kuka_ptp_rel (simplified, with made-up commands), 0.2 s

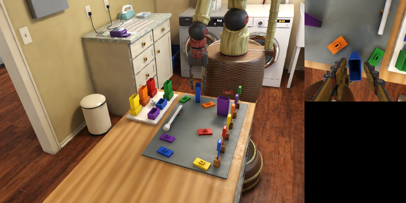R joints 19 -1 36 116 0 30 -28, 405 -131 99, -1 0 -100, 16 -99 0, 40. Torso joints 261. Base. Camera 1490 108 708, -77 -36 -53, -36 93 -10

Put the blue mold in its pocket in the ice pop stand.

GRIP(20.6)
